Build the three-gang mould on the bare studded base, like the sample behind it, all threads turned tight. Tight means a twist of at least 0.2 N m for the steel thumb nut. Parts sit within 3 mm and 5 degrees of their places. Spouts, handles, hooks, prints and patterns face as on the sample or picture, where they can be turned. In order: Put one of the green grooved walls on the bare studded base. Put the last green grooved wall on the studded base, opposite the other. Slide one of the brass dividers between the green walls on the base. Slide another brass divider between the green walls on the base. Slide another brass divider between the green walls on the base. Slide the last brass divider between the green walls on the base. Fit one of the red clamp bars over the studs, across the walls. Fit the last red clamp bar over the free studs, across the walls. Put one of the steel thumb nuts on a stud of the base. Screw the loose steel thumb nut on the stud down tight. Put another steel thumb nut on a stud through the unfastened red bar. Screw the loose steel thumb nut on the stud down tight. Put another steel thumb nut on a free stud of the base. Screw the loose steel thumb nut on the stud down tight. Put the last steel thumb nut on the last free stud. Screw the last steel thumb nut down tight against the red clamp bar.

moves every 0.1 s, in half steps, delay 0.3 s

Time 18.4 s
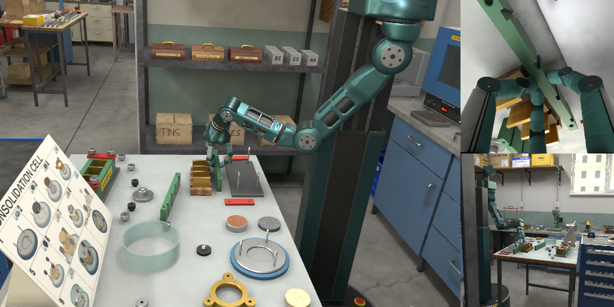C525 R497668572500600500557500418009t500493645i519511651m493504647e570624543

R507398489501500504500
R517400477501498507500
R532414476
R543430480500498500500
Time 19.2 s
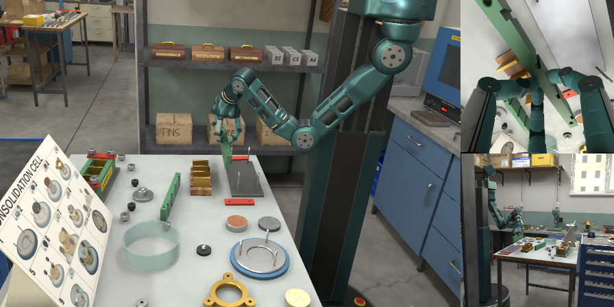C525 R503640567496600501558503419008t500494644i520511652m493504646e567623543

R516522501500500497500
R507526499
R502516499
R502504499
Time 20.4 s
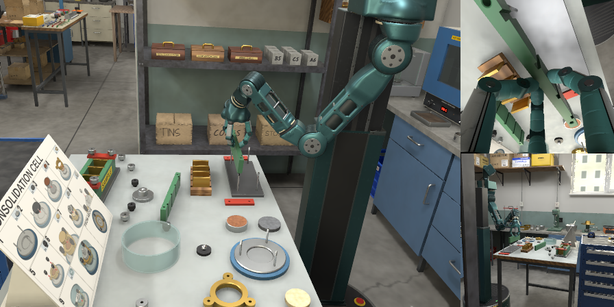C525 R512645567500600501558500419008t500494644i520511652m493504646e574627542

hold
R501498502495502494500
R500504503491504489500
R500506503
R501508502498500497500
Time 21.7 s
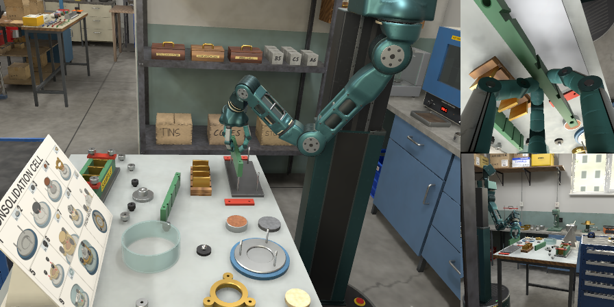C525 R512649567506600496557494418008t500494644i520512652m493504646e573626543

R503536500
R503536500
R503536500
R503532500
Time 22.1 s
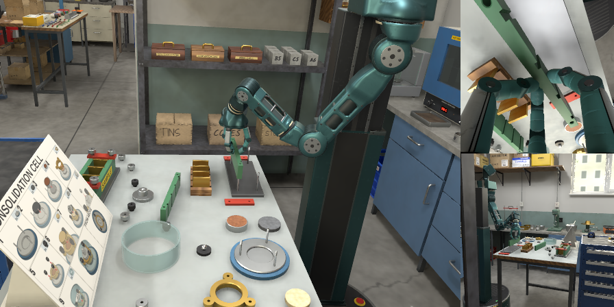C525 R512653567505600496557494418008t500494644i520512652m493504646e575627542

R503526500
R503516500
R503506500
hold
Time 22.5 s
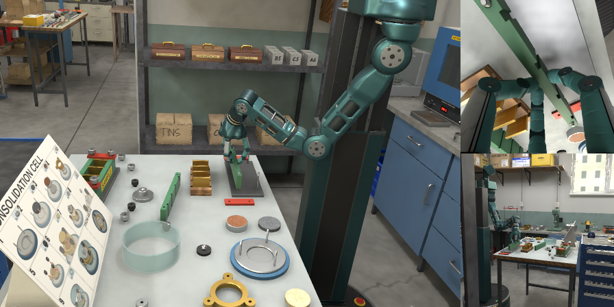C525 R512662567506600496557494418008t500494644i520512652m493504646e578629542

hold
R503504500t500508495i466480475m518489485
R503502500t500497502i479488488m505497496
R503500500t500483507i497498498m488507505
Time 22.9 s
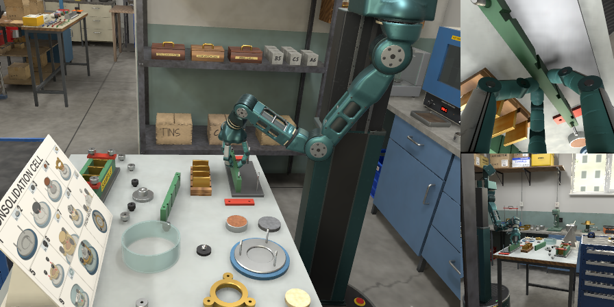C525 R512665567505600496557494418008t500494644i520512652m494504646e579630541

Rt500479508i504503501m482510507
R502500499t500479506i505503500m480511506
Rt500490502i506503500m487507503
Rt500498500i503502500m496502500
Ri501500500
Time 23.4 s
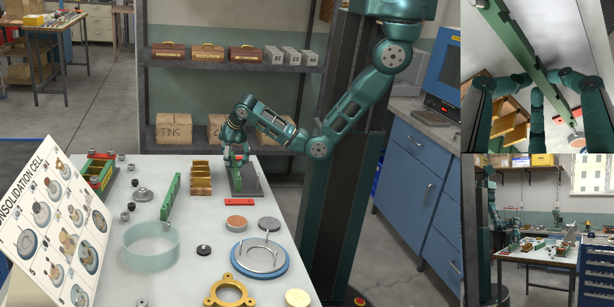C525 R512665567506600496556494418024t500480650i520512652m485509650e579630541

Rm502499500
hold
hold
hold
R497500500
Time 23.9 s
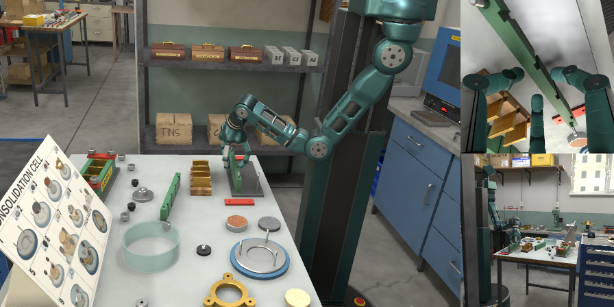C525 R512665567506600496557494418041t500471652i525514652m475514652e579630541

hold
R500500500
hold
R500486500
R500460500
R500436500m499500500
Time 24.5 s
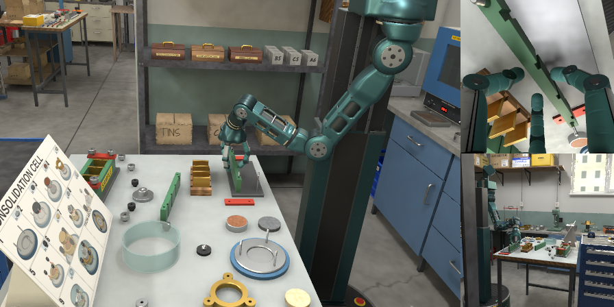C525 R512665567506600496557494418041t500471652i525514652m476514652e579630541

R500424500
R500428500
R502442499
R502462499
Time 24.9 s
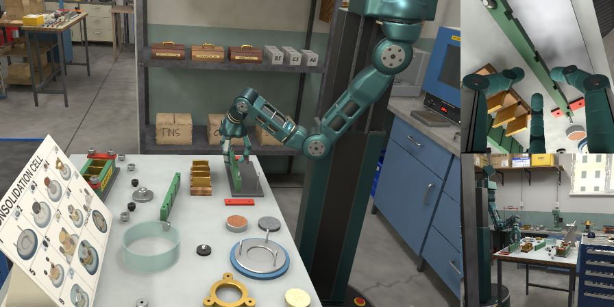C525 R512657567505600496557494418041t500471652i525514652m476514652e576628542

R500484500
hold
hold
R500500500
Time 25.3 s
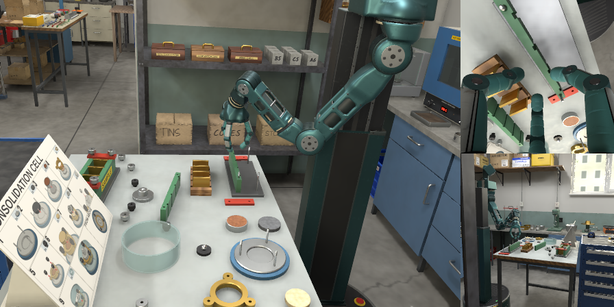C525 R512645567505600496557494418041t500471652i525514652m475514652e571625543

R500498500
R500490500e500492500
R500476500e502476499
R500460500e500462500
R500448500e497456500
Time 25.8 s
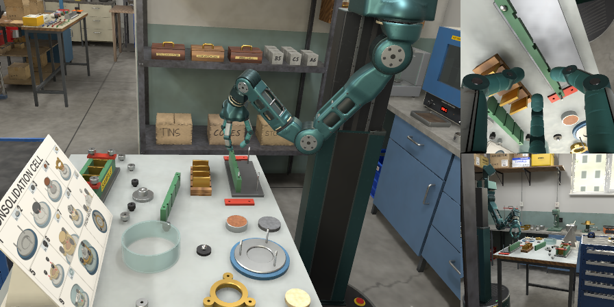C525 R512644567506600496557494418041t500471652i525514652m475514652e571625543

R500450500e497456500
R500452500e500456500
R502456499e502458499
R500458500e502458499
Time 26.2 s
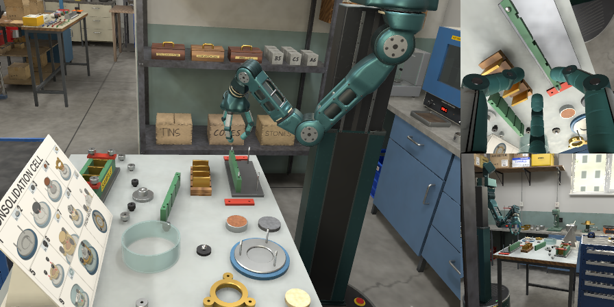C525 R512635567505600496557494418041t500471652i525514652m475514652e570618543

R500466500e504460499
R500478500e509468498
hold
hold
